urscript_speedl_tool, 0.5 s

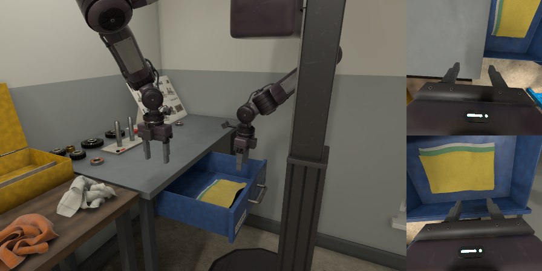R 150 434 917, -5 100 2, 46 1 89, 59. L -163 355 807, 0 100 0, 89 0 -46, 68. Base. Camera 1237, 0 32 95, 100 1 0

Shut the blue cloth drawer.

speedl(in_tool([-0.077, 0.121, -0.033, -0.01, 0.30, 0.00]), a=5) # right
rq_move(238) # right
speedl(in_tool([0.001, 0.000, 0.000, 0.00, 0.00, 0.00]), a=5) # left
rq_move(97) # left
set_base([0.000, 0.000, 0.000])
